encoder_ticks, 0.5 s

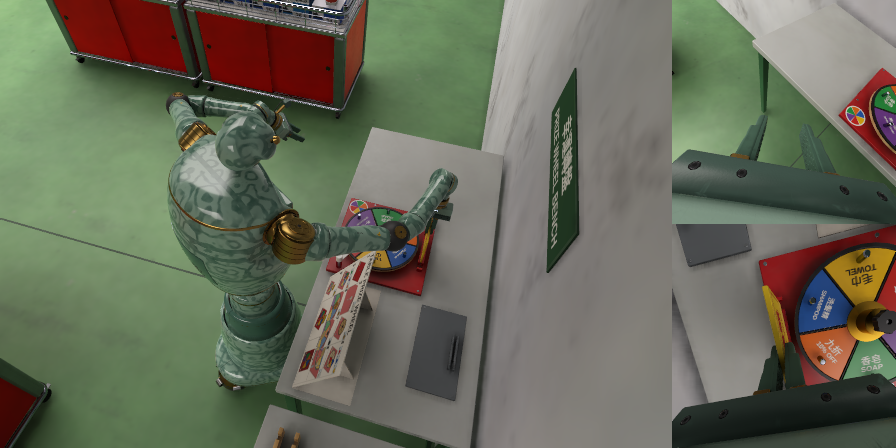R joints 72 27 -58 48 105 -133 30, 564 -340 159, -21 -14 -97, -55 83 0, 5. L joints 34 74 -43 130 61 -61 -124, 464 283 226, 66 -24 -71, -34 -94 0, 44. Torso joints 388. Base. Camera -330 -825 1501, 40 43 -81, 76 -65 2
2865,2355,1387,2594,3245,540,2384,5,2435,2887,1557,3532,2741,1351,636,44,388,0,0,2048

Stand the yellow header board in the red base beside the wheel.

2857,2367,1390,2607,3244,545,2386,0,2435,2887,1557,3532,2741,1351,636,44,388,0,0,2048
